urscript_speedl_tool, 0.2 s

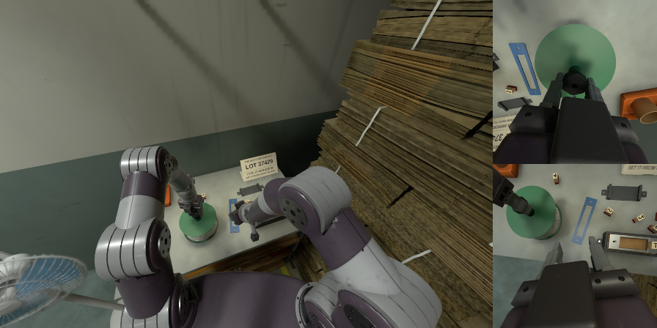R -39 653 365, -32 83 46, 82 0 57, 52. L -243 722 402, 0 100 -1, -100 0 9, 44. Base. Camera 875, 0 70 72, 100 0 0

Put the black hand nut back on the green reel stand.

speedl(in_tool([0.000, 0.000, 0.000, 0.00, 0.00, 0.00]), a=5) # right
rq_move(113) # right
speedl(in_tool([-0.003, -0.001, 0.026, 0.00, 0.00, 0.00]), a=5) # left
rq_move(162) # left
set_base([0.000, 0.000, 0.00])
